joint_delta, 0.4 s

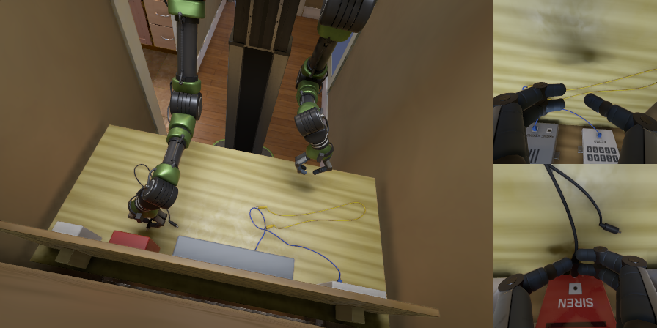R joints -5 20 78 -40 -90 -89, 622 -249 60, 13 1 -99, -7 100 0, 5, tips 0 -12 128, 12 10 130, -12 10 130. L joints -4 -24 139 -42 -100 -94, 344 279 147, 24 0 -97, 0 100 0, 24, tips 0 21 130, 12 -20 131, -12 -20 131. Torso joints 692. Base. Camera 828 41 955, -50 0 -87, -17 98 10

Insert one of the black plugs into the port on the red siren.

R500528447493509531495t500508495i500494497m500492496 L500499501500500500501t500500500i500500500m500500500 B500500500
